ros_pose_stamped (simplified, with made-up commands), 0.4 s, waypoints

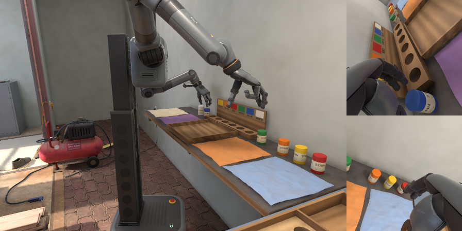R 442 -416 1056, 0 0 -100, 100 0 0, 96, tips 17 -13 122, 29 106 123, 6 107 125, -13 40 67. L 388 354 907, 22 14 -96, -53 85 0, 64, tips 17 -7 124, 27 -88 125, 6 -87 124, -13 -40 66. Base. Camera 190 -1204 1218, -2 97 -25, 100 2 -1
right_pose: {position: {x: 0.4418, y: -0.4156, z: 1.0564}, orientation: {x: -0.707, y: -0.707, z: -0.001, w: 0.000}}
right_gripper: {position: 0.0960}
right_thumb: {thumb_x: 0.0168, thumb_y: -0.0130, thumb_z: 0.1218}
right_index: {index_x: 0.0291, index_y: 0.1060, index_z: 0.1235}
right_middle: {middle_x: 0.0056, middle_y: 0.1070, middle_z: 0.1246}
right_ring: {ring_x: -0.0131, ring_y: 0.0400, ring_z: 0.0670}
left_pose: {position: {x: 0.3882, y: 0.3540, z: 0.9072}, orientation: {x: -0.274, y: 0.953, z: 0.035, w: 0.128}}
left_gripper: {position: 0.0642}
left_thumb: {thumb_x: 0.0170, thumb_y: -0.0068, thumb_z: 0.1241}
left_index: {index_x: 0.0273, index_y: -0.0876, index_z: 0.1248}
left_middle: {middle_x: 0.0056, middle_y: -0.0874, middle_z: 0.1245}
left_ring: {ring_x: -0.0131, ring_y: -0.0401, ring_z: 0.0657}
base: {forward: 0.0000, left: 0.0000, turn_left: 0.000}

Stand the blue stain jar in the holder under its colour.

right_pose: {position: {x: 0.4420, y: -0.4157, z: 1.0562}, orientation: {x: -0.707, y: -0.707, z: -0.001, w: 0.000}}
right_thumb: {thumb_x: 0.0168, thumb_y: -0.0127, thumb_z: 0.1219}
right_ring: {ring_x: -0.0130, ring_y: 0.0400, ring_z: 0.0671}
left_pose: {position: {x: 0.4019, y: 0.3475, z: 0.8991}, orientation: {x: -0.249, y: 0.959, z: 0.032, w: 0.128}}
left_gripper: {position: 0.0636}
left_thumb: {thumb_x: 0.0171, thumb_y: -0.0065, thumb_z: 0.1240}
left_index: {index_x: 0.0271, index_y: -0.0865, index_z: 0.1248}
left_middle: {middle_x: 0.0056, middle_y: -0.0870, middle_z: 0.1251}
left_ring: {ring_x: -0.0131, ring_y: -0.0401, ring_z: 0.0671}
base: {forward: -0.0002, left: 0.0000, turn_left: 0.000}
